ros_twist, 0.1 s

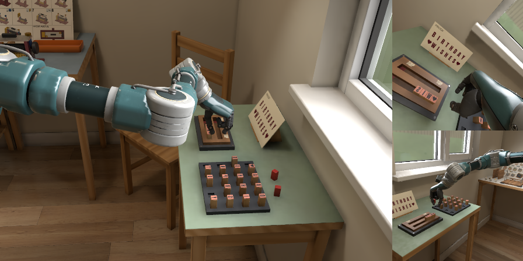R 624 -269 80, 1 1 -100, 77 -64 0, 11, tips 15 28 125, 15 65 125, 6 43 74, -10 40 66, -21 39 59. Base. Camera -125 -894 687, 61 59 -53, 71 -71 3

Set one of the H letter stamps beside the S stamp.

twist: {linear: {x: -0.105, y: -0.205, z: -0.004}, angular: {x: 0.00, y: 0.00, z: 0.00}}
gripper: {position: 0.011}
thumb: {thumb_x: 0.000, thumb_y: 0.000, thumb_z: 0.000}
index: {index_x: 0.000, index_y: 0.000, index_z: 0.000}
middle: {middle_x: 0.000, middle_y: 0.000, middle_z: 0.000}
ring: {ring_x: 0.000, ring_y: 0.000, ring_z: 0.000}
little: {little_x: 0.000, little_y: 0.000, little_z: 0.000}
cmd_vel: {linear: {x: 0.000, y: 0.000}, angular: {z: 0.00}}
